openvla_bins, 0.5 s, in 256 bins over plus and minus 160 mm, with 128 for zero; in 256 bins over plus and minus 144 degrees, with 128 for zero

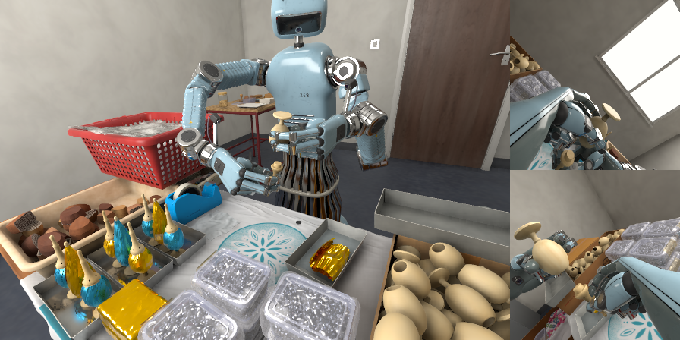R 44 19 598, 91 10 39, 28 53 -80, 3, tips 16 78 125, 25 98 127, 7 97 126, -10 64 58, -22 62 51. L 58 -82 542, -93 -6 37, 35 -47 81, 39, tips 15 -62 128, 25 -117 128, 6 -119 128, -10 -64 57, -22 -63 50. Camera 444, -7 -92 -39

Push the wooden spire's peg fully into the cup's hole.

129 108 120 130 130 126 0 128 128 128 128 128 128 128 128 128 128 128 128 128 128 128 128 127 128 128 128 128 57 128 128 128 128 128 128 128 128 128 128 128 128 128 128 128
